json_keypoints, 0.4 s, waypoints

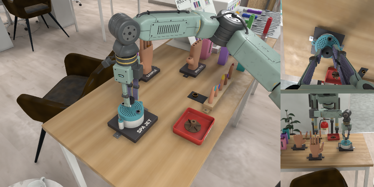R 737 57 122, 0 0 -100, 5 -100 0, 31. Base. Camera 462 513 579, 35 -69 -64, -90 -44 -3
{"arm": {"points": [736.7, 57.2, 242.2, 735.3, 82.3, 122.1, 737.7, 31.0, 122.3]}, "base": [0.0, 0.0, 0.000]}

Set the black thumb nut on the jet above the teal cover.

{"arm": {"points": [735.4, 56.0, 237.0, 735.2, 66.4, 117.0, 736.2, 46.4, 117.0]}, "base": [-0.6, -0.2, 0.000]}
